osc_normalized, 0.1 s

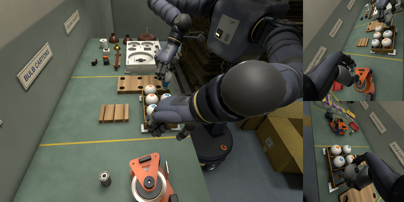R 483 107 169, 0 0 -100, 87 50 0, 49, tips 15 13 124, 24 77 125, 6 77 125, -10 42 56, -22 42 51. L 629 449 253, 0 0 -100, -50 86 0, 27, tips 15 -26 124, 21 -68 125, 4 -68 125, -13 -68 122, -27 -71 109. Camera 774 657 574, -28 -68 -67, -94 35 4

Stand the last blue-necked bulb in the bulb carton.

[-0.003, -0.004, -0.056, -0.007, -0.012, -0.001, 0.30, 0.000, 0.000, 0.000, 0.000, 0.000, 0.000, 0.000, 0.000, 0.000, 0.000, 0.000, 0.000, 0.000, 0.000, 0.000, 0.000, 0.000, 0.000, 0.000, 0.000, 0.000, 0.45, 0.000, 0.000, 0.000, 0.000, 0.000, 0.000, 0.000, 0.000, 0.000, 0.000, 0.000, 0.000, 0.000, 0.000, 0.000]
